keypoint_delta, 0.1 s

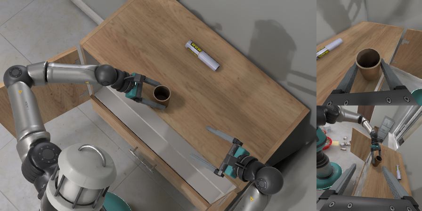R 191 1124 300, -63 54 56, 51 -26 82, 80. L 90 1316 514, 84 54 -11, -12 0 -99, 62. Camera 2166, 5 94 34, 100 -6 0

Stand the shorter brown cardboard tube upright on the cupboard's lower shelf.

L500492500501500504499500496
